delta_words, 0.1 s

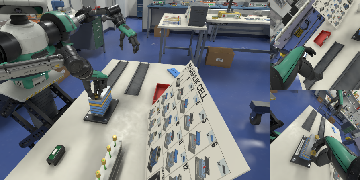R -164 375 545, 0 100 -1, 34 1 94, 17, tips 15 31 124, 24 63 125, 6 62 125, -10 43 56, -22 42 51. L -39 313 913, 0 100 -1, -84 1 54, 77, tips 15 -1 124, 24 -93 126, 6 -93 125, -10 -40 66, -21 -39 60. Base. Camera 496, 0 54 84, 100 0 0

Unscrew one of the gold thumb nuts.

R right 0 ccw 28 close 15t500510497i499494498m501495498r500500500l501499501 L right 0 open 1t500500500m500500500r500500500l500500500 B500500500
